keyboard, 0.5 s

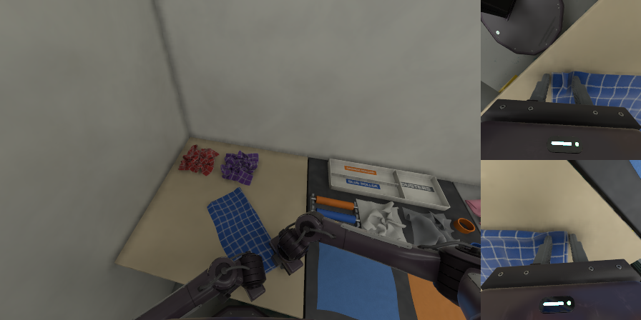R 141 779 202, -3 100 5, 51 6 -86, 31. L 20 780 135, -3 100 5, -51 -6 86, 40. Base. Head 0 49. Camera 1594, 0 75 66, 100 0 0

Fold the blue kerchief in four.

R> d1 f2 x1 L> f2
